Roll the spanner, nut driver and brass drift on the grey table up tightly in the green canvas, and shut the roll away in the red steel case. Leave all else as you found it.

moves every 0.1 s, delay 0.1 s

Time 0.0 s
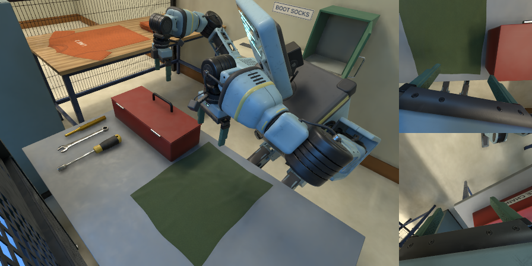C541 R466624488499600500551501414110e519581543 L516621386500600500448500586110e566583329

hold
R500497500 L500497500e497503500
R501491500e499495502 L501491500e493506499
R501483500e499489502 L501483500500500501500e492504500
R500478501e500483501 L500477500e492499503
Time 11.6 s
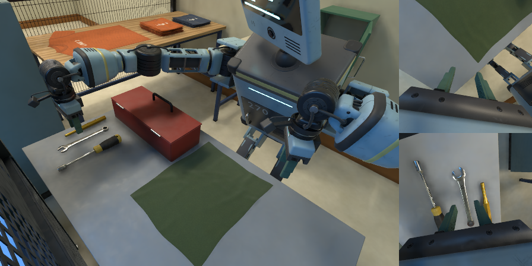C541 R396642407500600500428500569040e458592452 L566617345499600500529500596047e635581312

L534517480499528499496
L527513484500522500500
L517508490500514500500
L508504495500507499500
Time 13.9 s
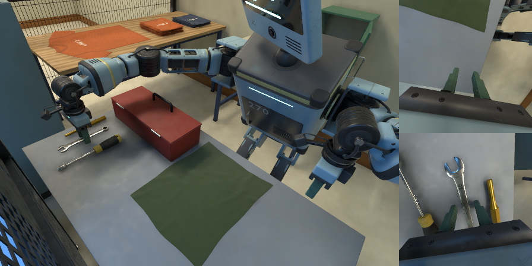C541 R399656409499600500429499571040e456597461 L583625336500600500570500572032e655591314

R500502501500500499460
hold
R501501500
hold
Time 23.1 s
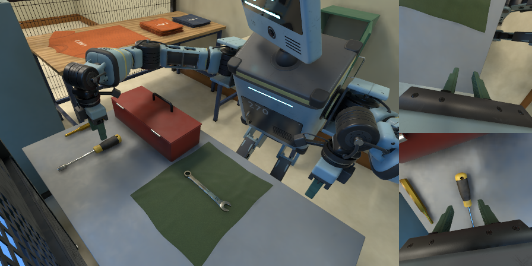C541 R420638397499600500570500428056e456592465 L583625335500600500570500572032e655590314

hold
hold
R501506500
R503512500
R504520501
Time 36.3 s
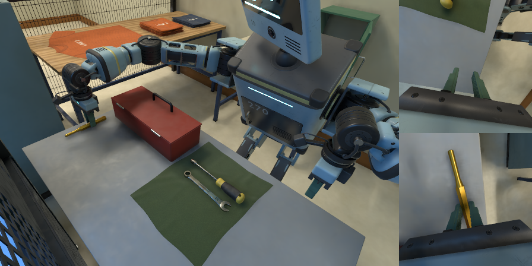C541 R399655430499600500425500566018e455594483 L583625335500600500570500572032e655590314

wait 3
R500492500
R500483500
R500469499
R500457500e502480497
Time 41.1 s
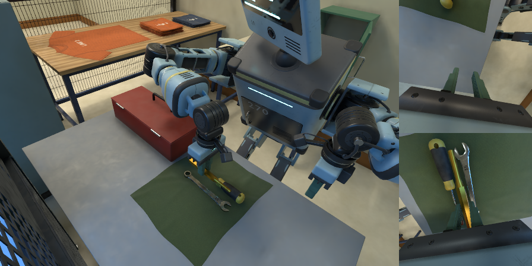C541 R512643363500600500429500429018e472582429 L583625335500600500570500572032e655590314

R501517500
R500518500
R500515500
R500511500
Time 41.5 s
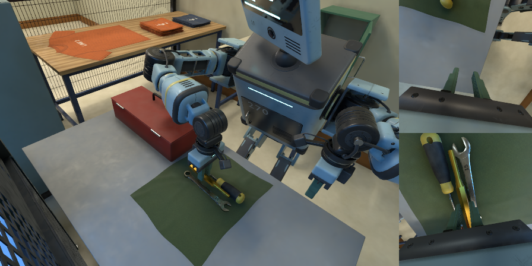C541 R512650363500600500430500429018e472586428 L583625335500600500570500572032e655590314

R500506499
hold
R500500500
hold
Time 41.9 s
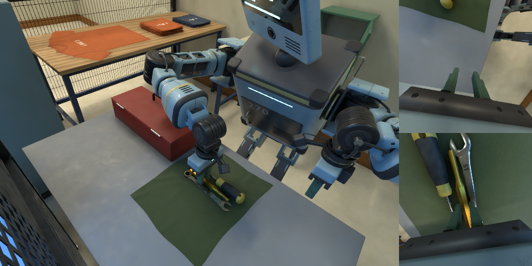C541 R512654363500600500430500429018e472588427 L583625335500600500570500572032e655590314

hold
R500500500500500500510
R500500500500500500509
hold
hold
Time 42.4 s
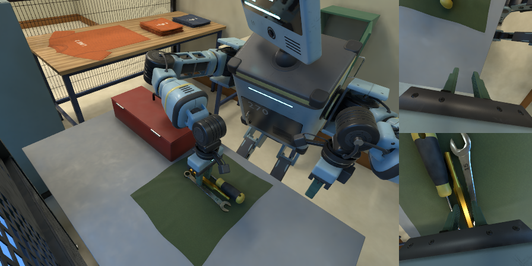C541 R512654363500600500429499429027e472588428 L583625335500600500570500572032e655590314

R500499501
R500492501
R501484501 L499501501
R502477506e500484505 L496503506
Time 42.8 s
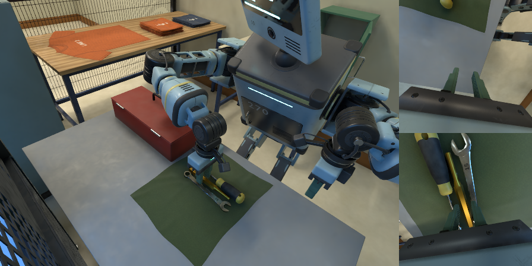C541 R512651364500600500430500429027e472587428 L583625335500600500570500572032e655590314

R505473514 L492506512
R509479526 L486510523
R513488537 L479514532500500500497
R515495545 L476517537
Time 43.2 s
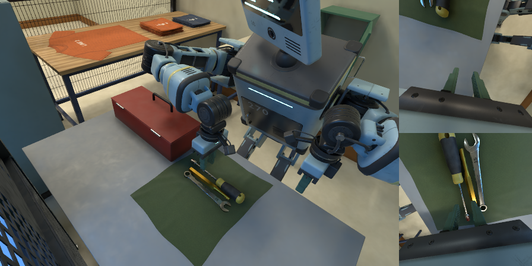C541 R516642372499600499429499429027e470580432 L578629343500600500570500572032e650590313

R517498549 L474518539500501500500
R518499548e492492521 L475519538e452500501
R516501544501500500500 L477518535
R513504536 L482517528
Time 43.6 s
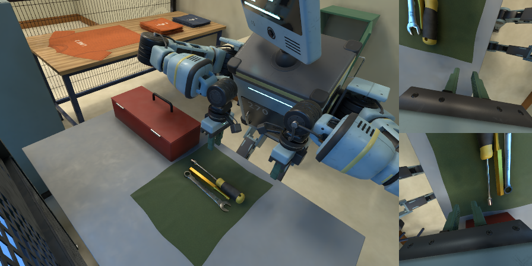C541 R523641393499600499430499429027e465577442 L566637360500600500570500571029e629591311

R509507525 L487517520501500500497
R505508512 L493513510
R502507504 L498508503
R500504501 L500504500
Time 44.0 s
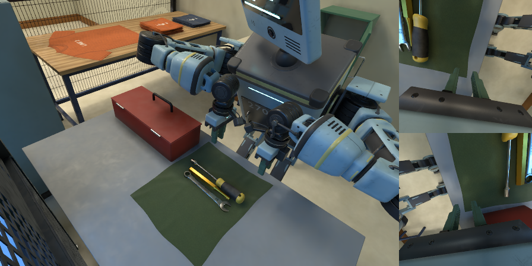C541 R526644402500600500430499429027e464578446 L561643367500600500570500571029e616593312

hold
hold
hold
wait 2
R500505500 L500504500
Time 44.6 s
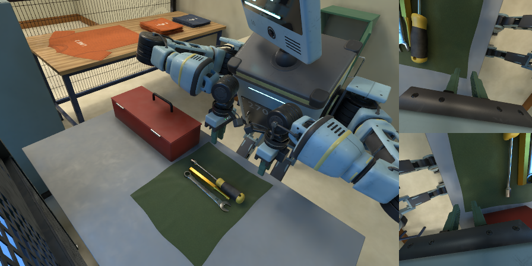C541 R526644402500600500430500429027e463578446 L562644367500600500570500571026e617594312

R500510499 L500510500
R500517499 L500517500
R499521499 L499521499
R499521499e499509497 L499521500
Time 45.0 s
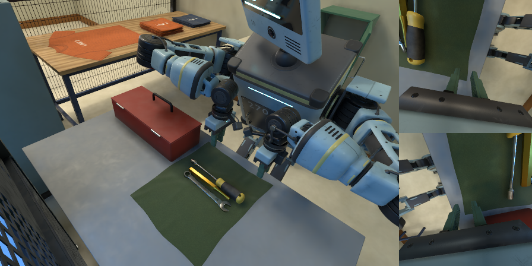C541 R526649402499600500429500429027e463581444 L562648367500600500570500571026e616597312

R500518499 L500518500e499508501
R500512500 L500512500
R500507500 L500507500
L500504500
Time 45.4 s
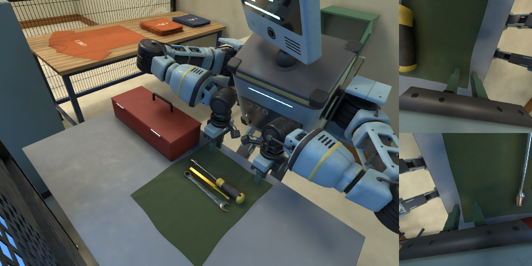C541 R525656402499600500430499429027e463584443 L561656367500600500570500571026e616601312

hold
hold
R500506501501500499473 L500504500500500499474
hold
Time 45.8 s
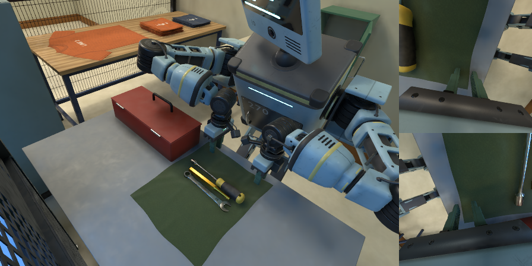C541 R525656402499600499430498429027e463584443 L561656367500600499570501571026e617601312

hold
hold
hold
hold
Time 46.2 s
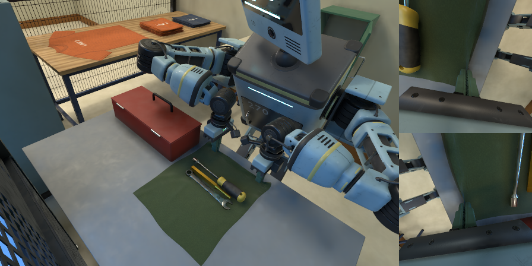C541 R525656401499600499429498429002e463584443 L561656367500600499570501571002e616601312

hold
hold
R500500501502500498500 L501498500502500498500
R498493500503500497500 L500490499503500497500
R496479496505500496500 L496477496504500496500
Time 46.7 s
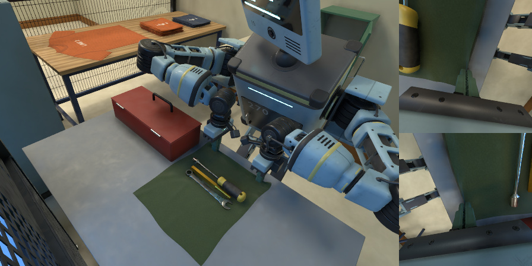C541 R525655401501600501430501429002e463584443 L561655367501600501570498571002e616601312

R493468494506500495500 L493468493505500495500
R489466490506500493500 L489467489507500494500
R485468485507500492500 L484467485507500492500
R481473481508500493500 L480472482507500492500
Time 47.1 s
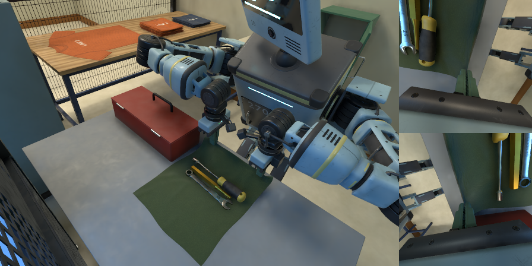C541 R522642398510599509430513430002e462581447 L557642363509599510569486571002e616596312

R478478478508500493500 L477478478508500492500e485490505
R476486476508500492500 L475486475508500492500e482492506
R474493474508500491500 L473493474508500492500e481490507
R474502475508500491500 L473502475508500492500e477492509
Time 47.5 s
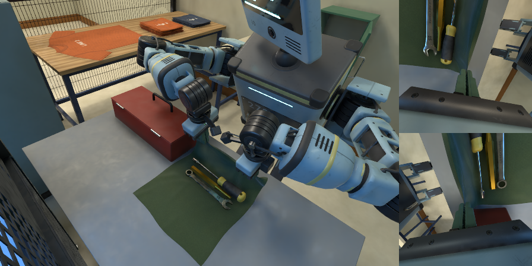C541 R512634388521595522433531433002e463581444 L547633353522595522567469568002e609592314

R475509475508500492500 L474508476509500491500e474495511
R477518478509500491500 L477517478509500491500e471498513
R481523481509500491500 L479523480508500492500e470506514
R484524483508500493500 L482526483507500493500e472515514
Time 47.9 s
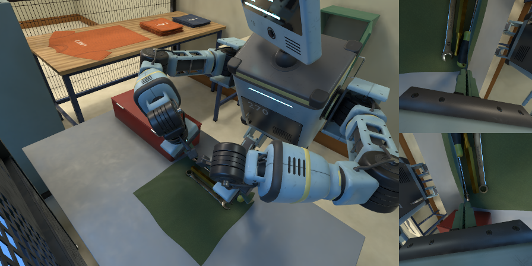C541 R501638377535587534439549438002e467588435 L537638342534587535561451562002e598589319

R487525487506500494500 L486526487506500493500e475516515
R488520488503500496500 L488521488503500496500e479509514
R489517490 L489517490501500498500e482505513
R492511492501500500500 L492511492
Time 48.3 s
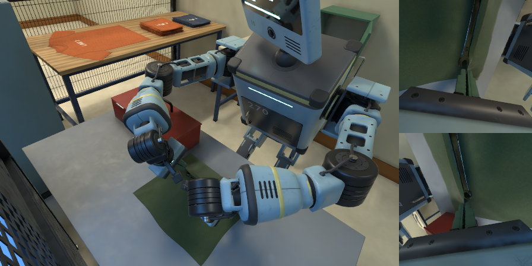C541 R495648371541581541443558442002e472596426 L531648336541581542557442558002e586595325

R495506495 L495507495
R497503497 L497503497
L499501499
L500500500
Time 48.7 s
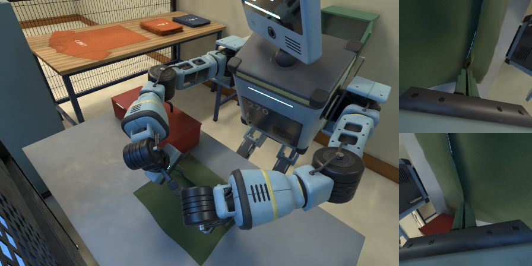C541 R493651369541581542443559443002e474599423 L529650334541581542557441558002e582596328

hold
R501499500500500500512 L500500500500500500512
hold
R500500500
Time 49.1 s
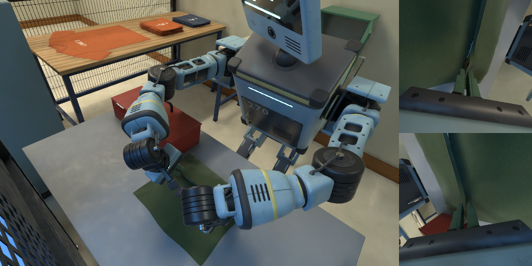C541 R494650369541581542443559443014e474598423 L529650334541581541557441558013e582596328

hold
R499500500
R497499498499500501500 L497498497500500501500
R495496495498500502500 L494496494499500502500
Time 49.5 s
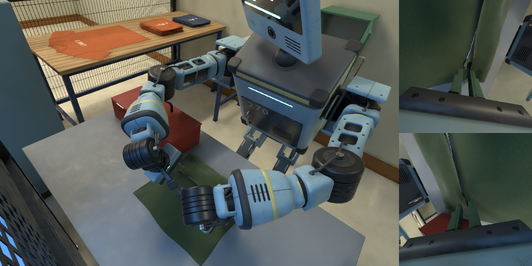C541 R493650369541581542443559443014e474598423 L529650334541581541557441558014e582596328

R492489491497500502500 L492490492497500502500
R489484488496500504503 L489484489496500503503
R484482484494500507500 L484482485494500507500
R479484479490500510503 L479484480490500510503
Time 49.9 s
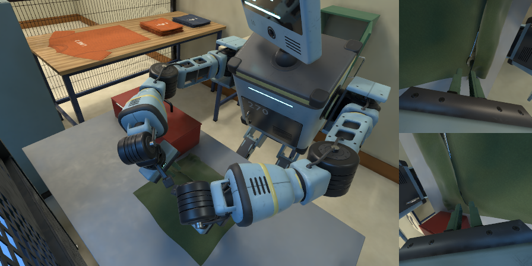C541 R489645365537585537440552439017e476595421 L524645330538585538560447560017e579594330

R472489472486500514500 L472489473486500514500
R466495468484500517504 L466495468484500517504
R465499467483500518500 L465499466483500518500e496491506
R467501467483500517500 L466501468483499517500e498492505
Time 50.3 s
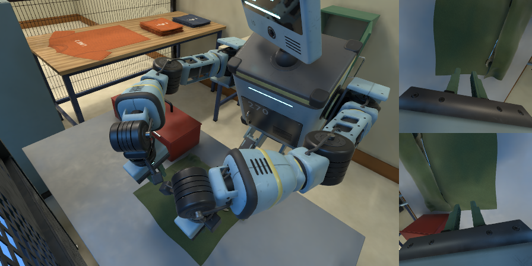C541 R476641352517597517432524431024e479589419 L512641317518597518568475569024e575589334

R475504475487500513500 L474504476487499513500
R484506484492500509500 L483507484492500509500
R492508492496500504500 L492509491496500505500
R497506496 L497506497
